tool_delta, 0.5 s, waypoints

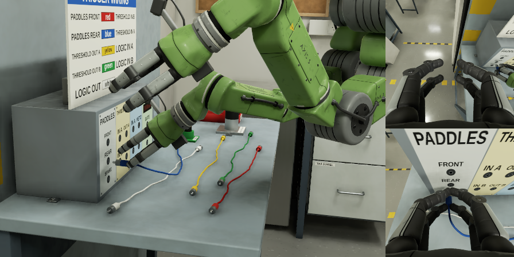R -138 321 1053, -76 63 17, 21 -1 98, 0, tips 18 -3 146, 18 6 146, -18 7 146, -18 -12 146. L -99 127 754, -77 61 17, 21 0 98, 25, tips 18 21 146, 18 -20 146, -18 -20 146, -18 20 146. Base. Camera 1300, 1 23 97, 100 -3 0

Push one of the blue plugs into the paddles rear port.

R499501499500500500500t500533474i500453458m500455460r500546463 L500500499500500500501t500500500i500500500m500500500r500500500 B500500500
